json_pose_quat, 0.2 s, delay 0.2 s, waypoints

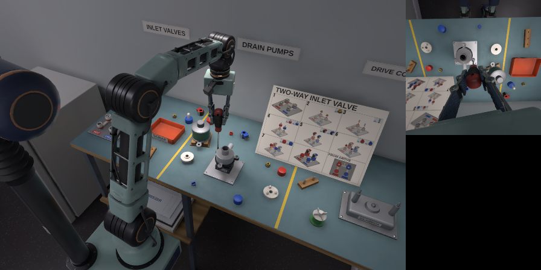R 486 -58 243, 0 1 -100, -24 97 1, 31. Base. Camera -224 -368 868, 65 35 -68, 45 -89 -2
{"arm": {"position": [0.486, -0.058, 0.243], "rotation": [0.001, 0.121, -0.993, -0.004], "gripper": 0.031}, "base": [0.000, 0.000, 0.000]}

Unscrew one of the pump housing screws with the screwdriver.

{"arm": {"position": [0.489, -0.062, 0.241], "rotation": [0.005, 0.550, -0.835, -0.002], "gripper": 0.000}}
